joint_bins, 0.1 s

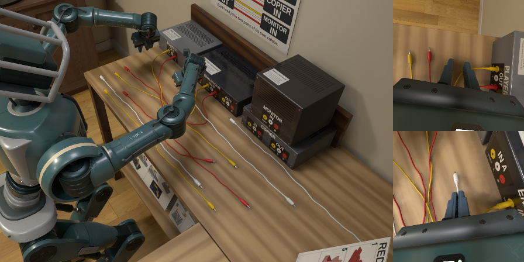R joints 90 1 -89 44 109 -67 -41, 609 81 51, 8 50 -86, 99 -17 -1, 3. L joints 110 33 -116 71 -97 94 -65, 585 342 99, 9 49 -87, 99 -16 1, 23. Torso joints 256. Base. Camera -39 -844 993, 42 53 -73, 80 -60 2

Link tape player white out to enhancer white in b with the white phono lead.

125 125 128 124 126 130 126 0 128 128 128 128 128 128 128 53 128 128 128 128
